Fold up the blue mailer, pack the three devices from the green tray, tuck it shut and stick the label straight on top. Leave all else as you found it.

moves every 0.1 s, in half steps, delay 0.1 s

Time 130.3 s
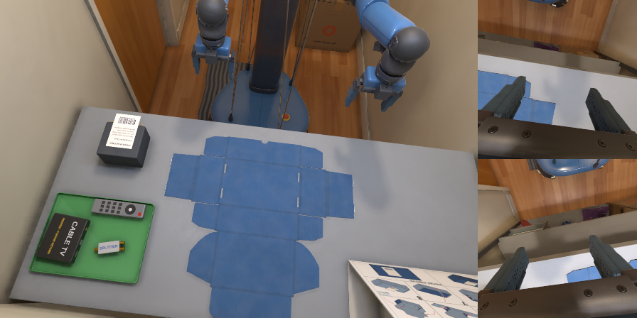C566 R490695412500600500599500486094e495655489 L600684376500600500599500486094e602651452

hold
B502500500
B507499501
B514499501
B520499501
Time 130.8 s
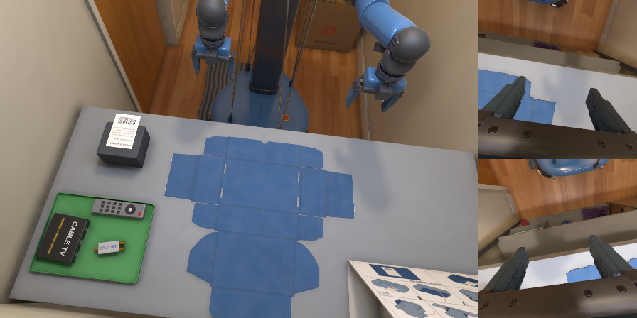C566 R489694408500600500599500486094e494655486 L599683373500600499599500486094e601651449

B526498502
B530498503
B532498503
B532498502
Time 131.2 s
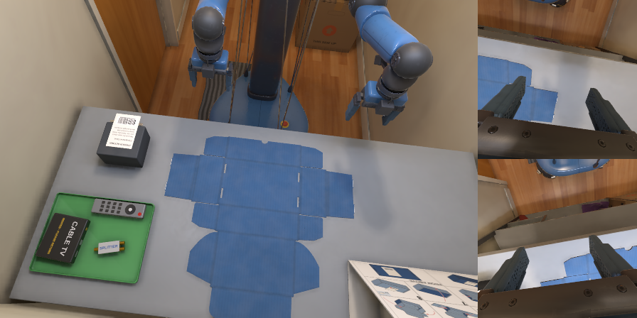C566 R487695395500600500599500487094e492655473 L598684361500600500599500487094e599651437

B531497502
B528498502
B525498502
B520498502
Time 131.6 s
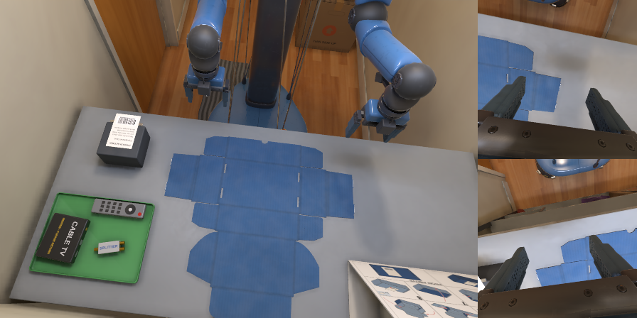C566 R485695382500600500599500487094e489655460 L596684348500600500599500487094e597651425

B514499501
B507500500
hold
hold
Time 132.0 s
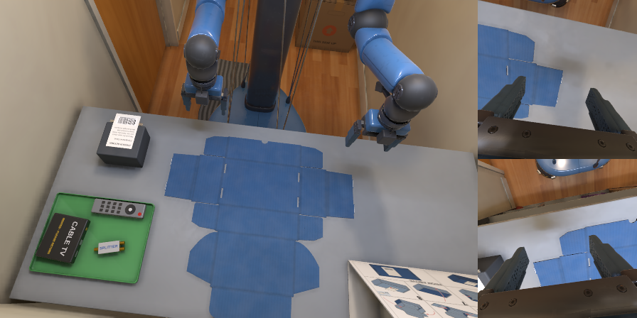C566 R485695378500600500599500488094e489655456 L595684344500600500599500488094e596651421

hold
hold
hold
hold
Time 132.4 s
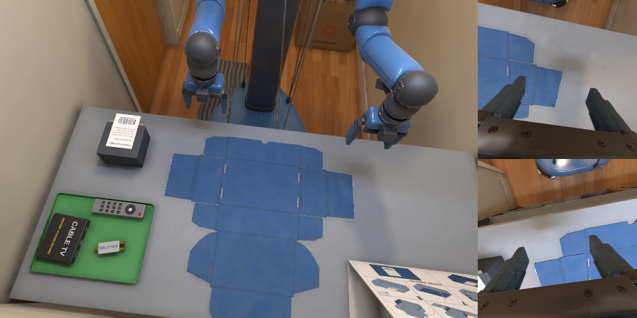C566 R485695379500600500599500488094e489655456 L595684345500600500599500488094e596651421

R500506500 L500506500
R501516501e500518500 L501516501e500518500
R500532503e500536500 L500532503e500536500
R499544501e500544500 L500544503e500544500
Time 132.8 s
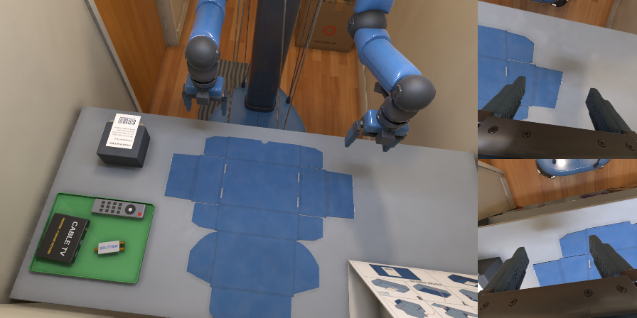C566 R485699379500600500599500488094e489659456 L595688345500600500599500488094e596655421

R499552499e500542503 L500552500e500542503
R501548499e501540501 L500548497e500540503
R500540500e500540500 L499538499e500540500
R500534500e500540500 L500534500e499540499
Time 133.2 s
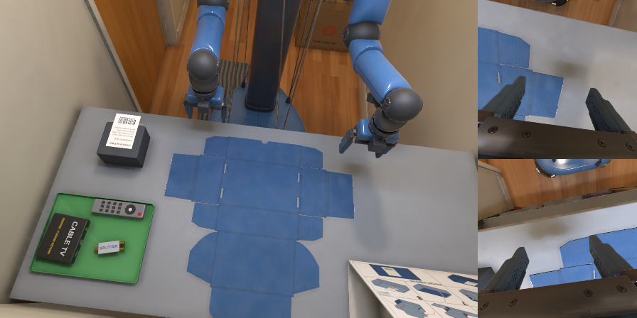C566 R485711379500600500599500488094e489668456 L595700345500600500599500488094e596664421

R501526501e500540497 L501528501e500538497
R501512501e500526497 Le500524497
hold
hold
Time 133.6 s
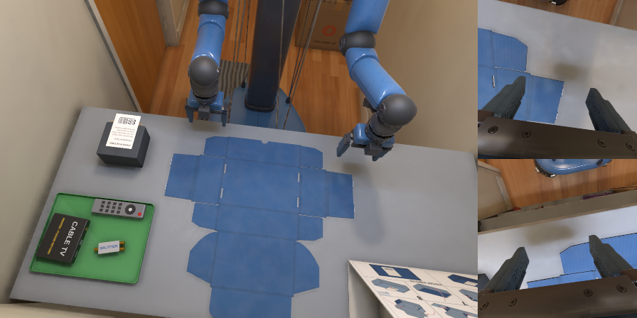C566 R485713379500600500599500488094e489674456 L595702345500600500599500488094e596669421

hold
hold
R475498471492500500460 L507512467486500500460
R451496439483500503460 L515522433472500503460
R444496426480500503460 L517524422468500505460
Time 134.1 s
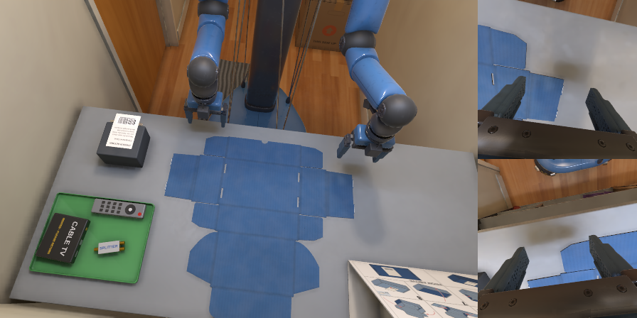C566 R479712372499600494599500487094e488673453 L597705338499599489599500488094e596669421

R444498426479500502500 L517522422466500503500
R444496429479500502500 L517524425466500503460
R442494430479500505460 L517528430466500503460
R442494430479500505460 L516546449475500503460
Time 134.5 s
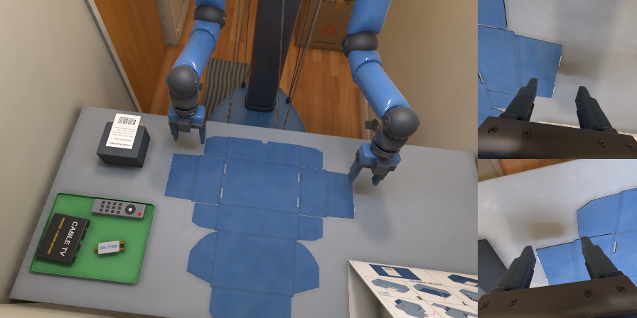C566 R468712358498598481599500488057e485672445 L600710323496595469599500488046e598669420

R444496429477500503460 L514560469484500502462
R447498429479500502464 L508542486
R447504432480500503500
R455528448483500503500
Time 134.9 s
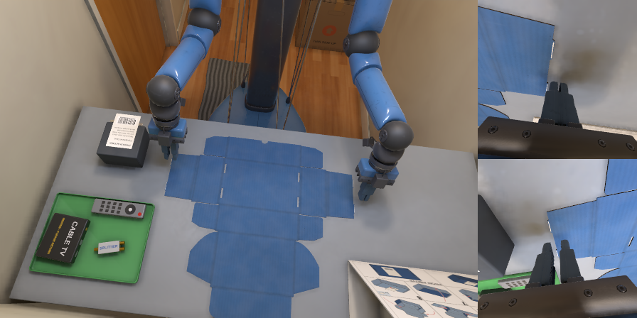C566 R456711342496594466599500488000e481670437 L602719317495591460599500488000e599669420

R467552468490500502500
R483538486496500501500
R494512497
hold
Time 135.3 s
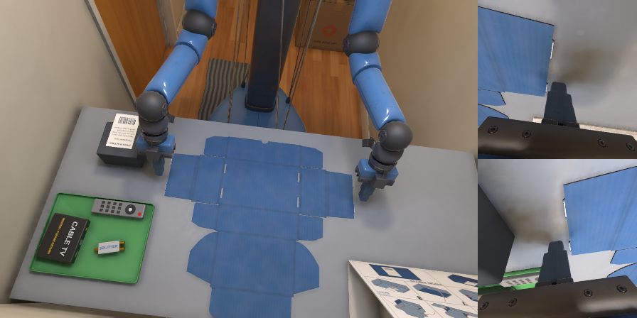C566 R450719336495592460599500488000e479669435 L602719317495591460599500488000e599669421

hold
L500500500
hold
R503508497 L500506497
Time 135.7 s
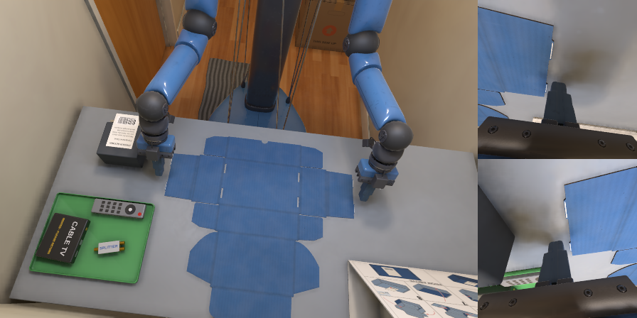C566 R450719336495592460599500488000e479669435 L602719317495591460599500488000e599669421

R506520494499500499500 L500520494
R506524494 L498524493
R504518496 L497518497
R503510497 L497510500
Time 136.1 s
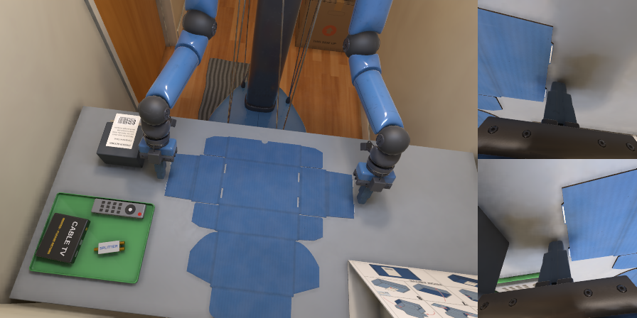C566 R451724335495591460599500488000e479669435 L602724316495591460599500488000e599669419

R501508501 L497508503
R501508501 L499508501
hold
hold
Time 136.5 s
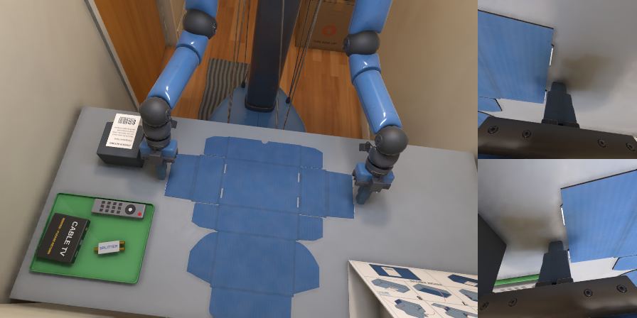C566 R451724335495591459599500488000e479669434 L602724316495591459599500488000e598669420

R506504503 L493506504
R511502505 L490504507
R516502504 L485502507
R516500501 L482500507
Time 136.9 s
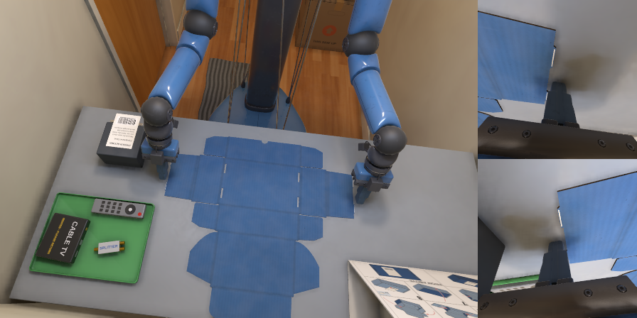C566 R453724335495591459599500488000e480669435 L600724317495591459599499488000e598669421

R511490500 L487492504
R506482503 L494484506
R509484525 L498484525
R511492549 L499492550
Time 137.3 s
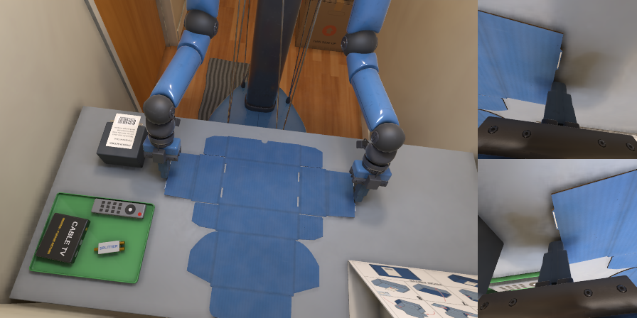C566 R454722339495591460599500488000e481670438 L600722321496591460599499488000e598670423

R512494562 L501494562
R514494563 L501494565
R512496562 L502494564
R512494556 L499494558
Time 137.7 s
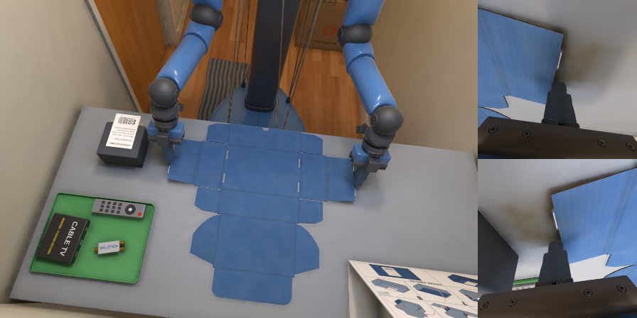C566 R456720351494591459599501487000e485673450 L601720333496591459599499488000e597673436

R515480534 L492480537
R519464510 L483464514
R525458497 L475458503
R532460495 L467460502
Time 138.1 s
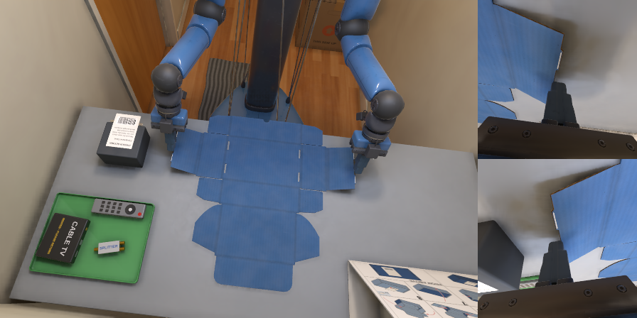C566 R460712355494591459599501488000e486674454 L598712338496591459599499488000e597674440

R538464495 L463464503
R538466495 L462466505
R517464497 L482464502
R493464493499500499500 L503464491
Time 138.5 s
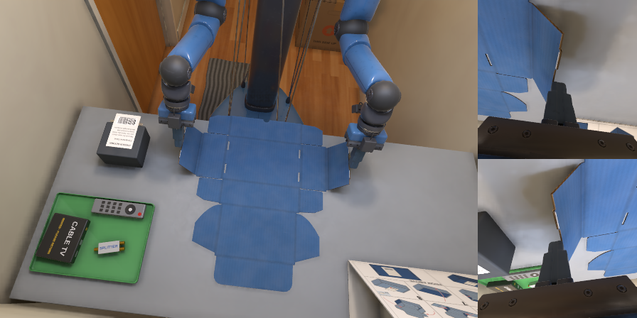C566 R464704354495591459599500488000e486673453 L593704338496591460599499488000e596673439

R494482460489500500500 L497482458492500503500
R506504422482500502500 L478504425483500503500
R513514406479500502500 L469514411479500502500
R513516404479500502500 L467516410477500503500
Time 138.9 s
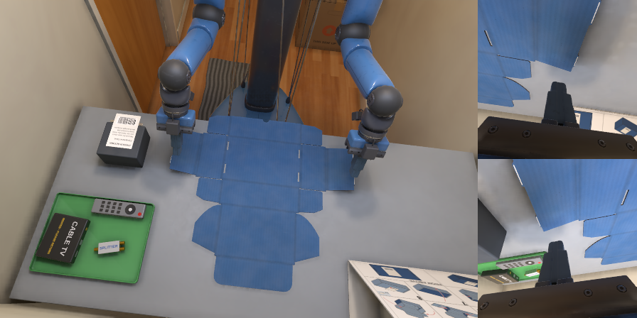C566 R465705338494585448599500488000e485672446 L589705322494586449599500488000e595672432

R511516405479500502500 L466514411477500503500
R510512406477500503500 L468514413477500503500
R513512406477500503500 L466514411477500503500
R513514406477500503500 L469514411477500503500
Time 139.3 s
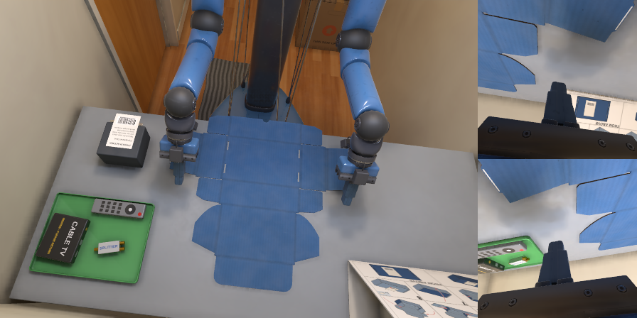C566 R468709317492576435599500488000e484669435 L581709303492576436599500488000e594669421

R513514406476500502500 L467514410476500502500
R513518409477500503500 L468518413479500502500
R514538425483500503500 L469538431482500502500
R518554447487500502500 L471552452487500502500
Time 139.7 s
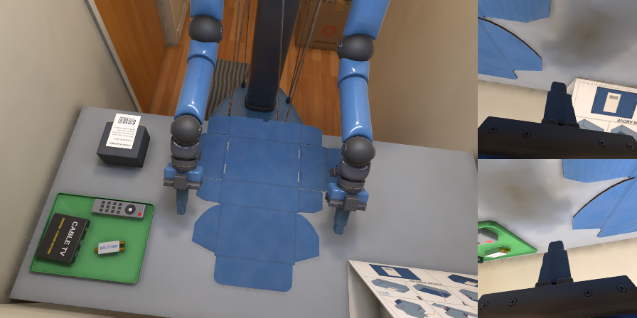C566 R470714300491567426599500488000e484664422 L575714287491567426599500488000e591664409

R511536474492500500500 L483536478493500502500
R504510493 L493510496
hold
hold
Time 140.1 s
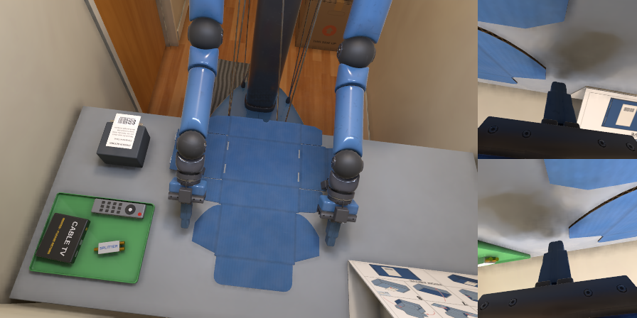C566 R471719297491564424599500488000e485662419 L572719284491565424599500488000e589662405

hold
hold
L500502497
hold
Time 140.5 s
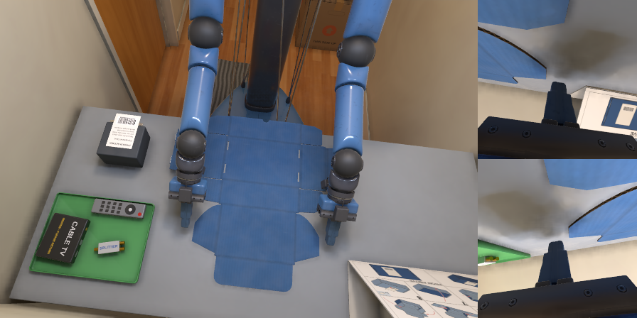C566 R471719296491564424599500488000e485662419 L572719284490565424599500488000e589662405

hold
hold
R504510501 L497510503499500499500
R508520500 L493520504
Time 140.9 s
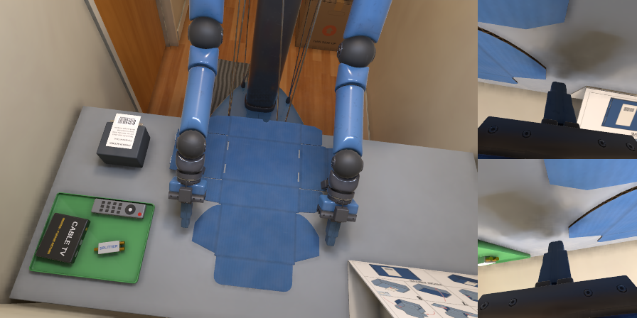C566 R472721297491564424599500488000e485662418 L572721284491564424599500488000e589662405

R510520498 L492518503
R510512498 L490512502
R511506500 L489504500
R511498500 L487500502
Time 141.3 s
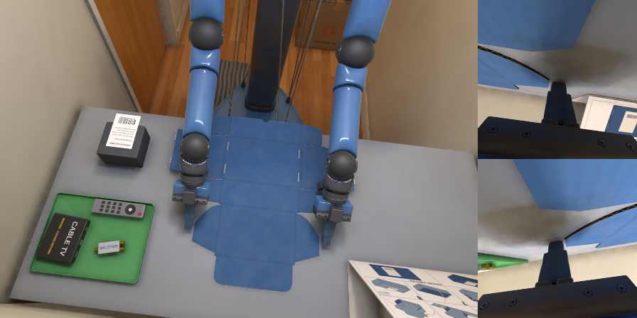C566 R474723296491564424599500488000e485661417 L570723285491564424599500488000e588662405

R508488500 L490490499
R507476498 L494478500
R513468498 L487466502
R518458498500498500500 L480458503
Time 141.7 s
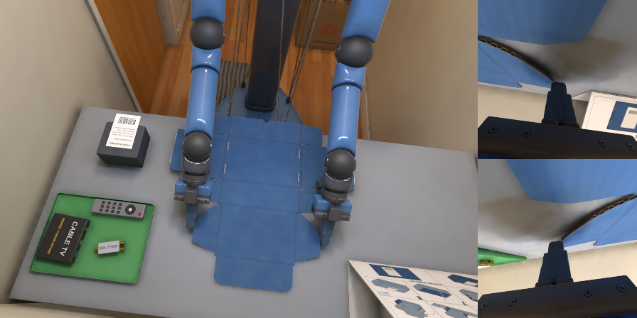C566 R475719296490564424599500487000e486662418 L569719285492564424599499488000e588662406

R533452498 L468454505
R544454495 L458454506
R558464495 L442462508
R568476493 L431476508
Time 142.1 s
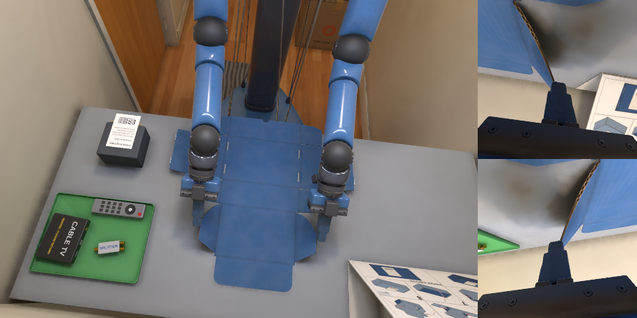C566 R485707295490563423599501488000e489663419 L559707286492564423599499488000e585663408

R572496492 L425496508
R573512490 L425514508
R565530493 L436530508
R551542494 L451544505
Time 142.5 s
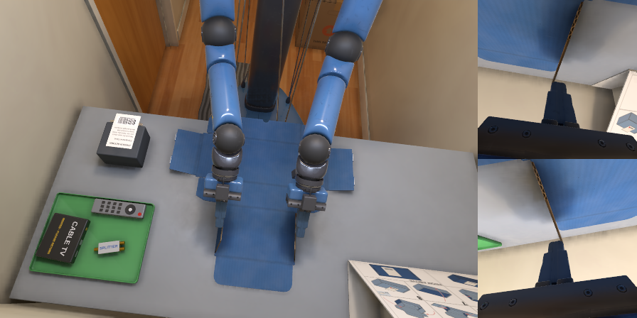C566 R499707293491563423599500488000e495661417 L545707288491563423599500488000e579661406

R535554495 L465554505
R523562497 L477564503
R508566500 L493568502
R501560499 L497558497
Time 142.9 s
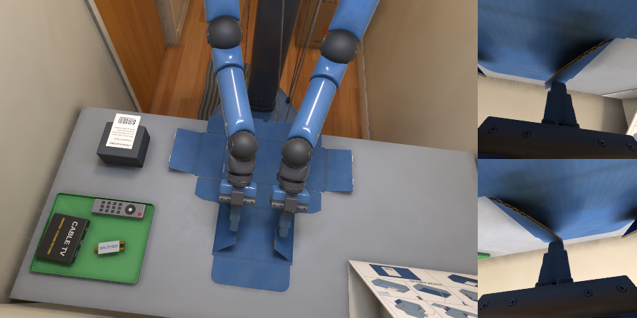C566 R505718293491563423599500488000e498659414 L539718289491563423599500488000e576659404

R501536496 L496536499
R500526503 L499522504
L500520506
hold
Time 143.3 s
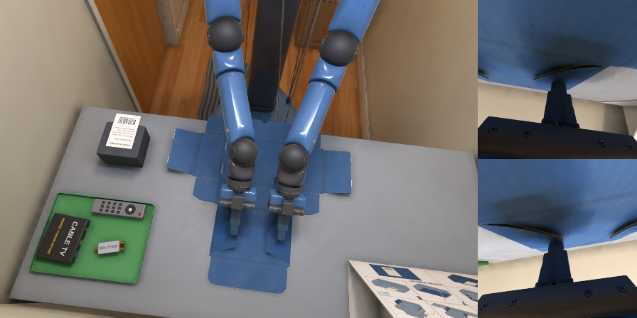C566 R505720292491562422599500488000e498656411 L539721288491562422599500488000e574657401

hold
hold
hold
hold
hold
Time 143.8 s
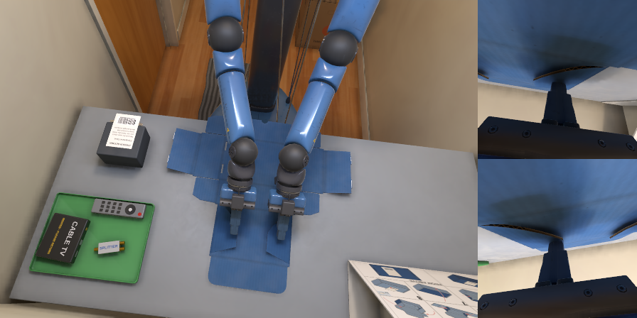C566 R505720292491562422599500488000e498657411 L539721288491562422599500488000e574657401

L503514503
L510478501
L518436498
L521406493
L520410500500500500540
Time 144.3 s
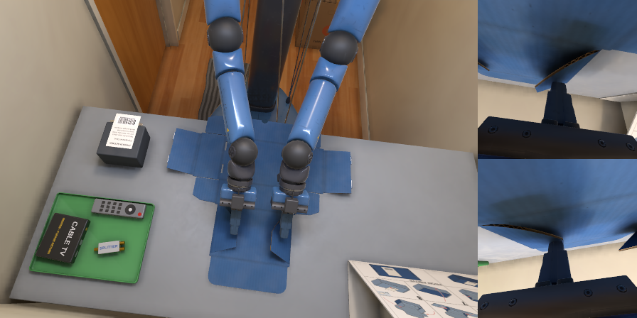C566 R505720292491562422599500488000e498657411 L542708289491564424599500488000e578660406

L510452538499500501540
L501498576497500500540
L496516593497500500540
L497518595496500501540
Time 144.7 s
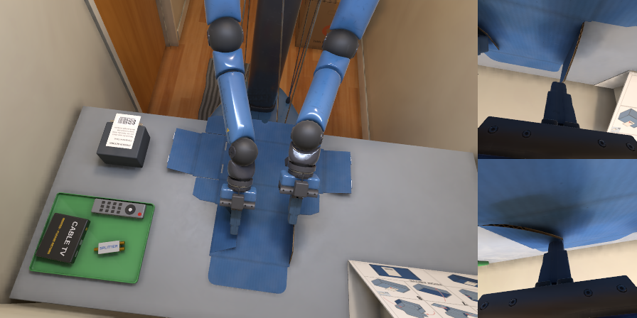C566 R505720292491562422599500488000e498657411 L543703301491563423599500488007e582668421

L497520595494500500540
L497520595496500499540
L497520595497500500540
L497520595496500501500
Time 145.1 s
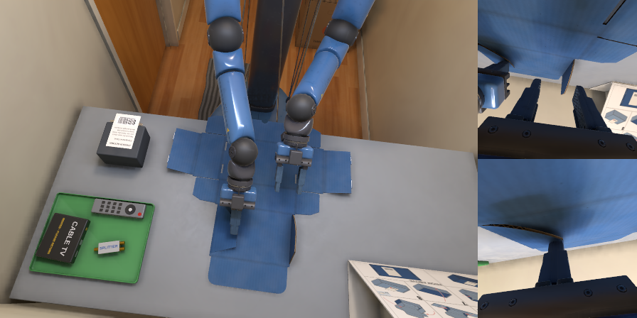C566 R505720292491562422599500488000e498657411 L543706323491560421599499488065e590673440

L496520593496500501500
L494524589497500500500
L490532577497500500500
L487540560
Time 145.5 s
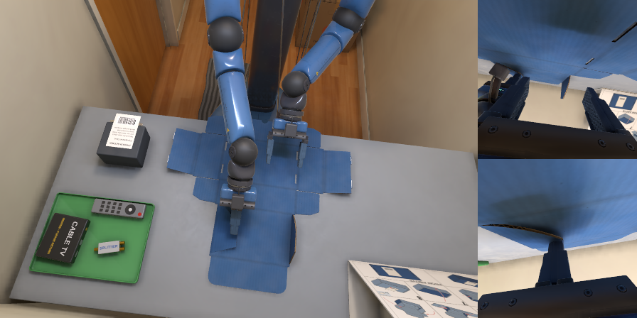C566 R505720292491562422599500488000e498657411 L542712346490557418599500488083e599674454

L482546547
L481548534
L488540519
R497520506 L496530504
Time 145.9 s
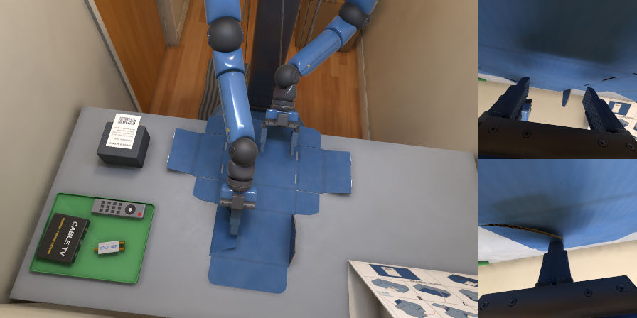C566 R505720292491562422599500488000e498657411 L539720354490557418599500488083e602674455

R490486507 L500526497
R483446506 L501530496
R480412500 L504532501
R479414502504500499536
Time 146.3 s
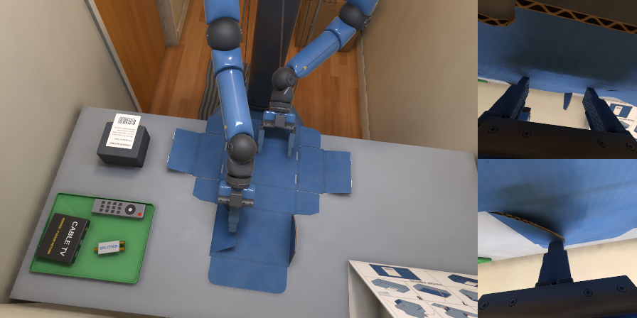C566 R503709293491564423599500488000e496660416 L537722354490554417599500488083e601674455

R476452505516500498500
R475490509527500498500
R475512512534500497500
R478518512532500495500
